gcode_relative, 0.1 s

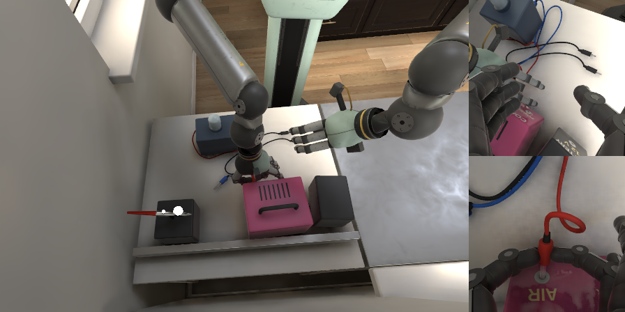R 660 -93 793, 8 10 -99, -41 91 6, 8, tips 0 -16 129, 23 78 145, 0 10 130, -23 78 145. L 587 31 955, -29 -57 -77, -63 72 -29, 60, tips 0 40 145, 23 -38 146, 0 -38 147, -23 -38 147. Base. Camera 940 -75 1470, -46 -12 -88, -15 99 -6

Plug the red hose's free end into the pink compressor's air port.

T1 G91 G1 X1.8 Y0.7 Z0.1 A0.0 B0.0 C0.0 S0.0
